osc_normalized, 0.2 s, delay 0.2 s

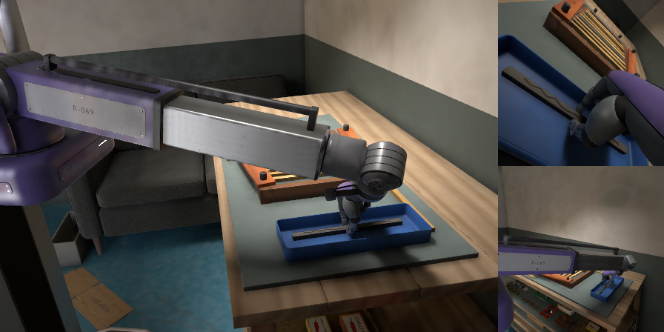R 730 9 32, -1 7 -100, -25 97 7, 0, tips 15 33 121, 16 62 121, 7 33 70, -7 29 64, -17 31 56. Base. Camera 663 -749 521, -16 90 -41, 99 14 -7

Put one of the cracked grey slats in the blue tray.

[-0.001, 0.002, 0.003, 0.000, 0.000, 0.000, 0.88, 0.000, 0.007, -0.002, 0.000, -0.006, 0.000, 0.000, 0.000, 0.000, 0.000, 0.000, 0.000, 0.000, 0.000, 0.000, 0.000, 0.000, 0.000]
